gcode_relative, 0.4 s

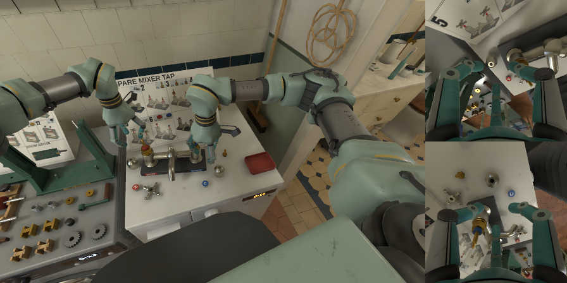R 457 -155 992, 0 0 -100, -47 89 0, 51, tips 0 -34 147, 29 17 146, -29 17 147. L 623 82 1001, 0 0 -100, -19 -98 0, 52, tips 0 34 147, 29 -17 146, -29 -17 147. Base. Head -22 49. Camera 100 -31 1482, 61 -25 -75, -38 -93 0

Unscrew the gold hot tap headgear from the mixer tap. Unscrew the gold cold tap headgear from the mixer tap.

T1 G91 G1 X47.1 Y15.8 Z37.3 A0.0 B0.0 C-27.5 S51.1
T2 G91 G1 X-32.5 Y-28.2 Z35.9 A0.0 B-0.1 C-40.2 S51.4
